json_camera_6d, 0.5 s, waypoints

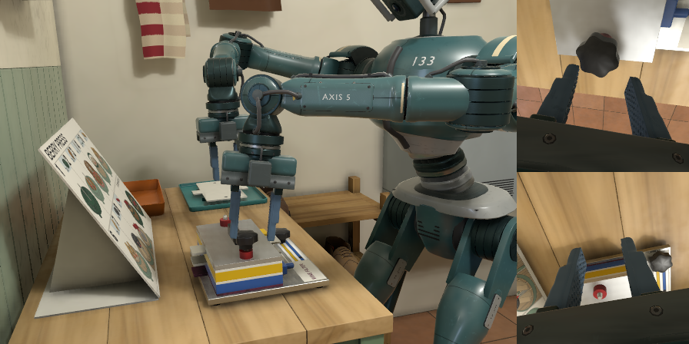R -66 3 1033, 5 97 22, 96 -10 25, 36. L -9 92 760, -9 99 12, 99 8 8, 47. Base. Camera 381, -4 -97 -23
{"right": {"position": [-0.066, 0.003, 1.033], "rotation": [-0.265, -0.199, 0.943, 0.963, -0.102, 0.249], "gripper": 0.036}, "left": {"position": [-0.009, 0.092, 0.760], "rotation": [-0.068, -0.125, 0.990, 0.994, 0.079, 0.079], "gripper": 0.047}, "base": [0.000, 0.000, 0.000]}

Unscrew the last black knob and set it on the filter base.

{"right": {"position": [-0.067, 0.004, 1.032], "rotation": [-0.265, -0.200, 0.943, 0.963, -0.103, 0.249], "gripper": 0.036}, "left": {"position": [-0.021, 0.092, 0.779], "rotation": [0.283, -0.237, 0.930, 0.959, 0.036, -0.282], "gripper": 0.049}, "base": [0.000, 0.000, 0.000]}
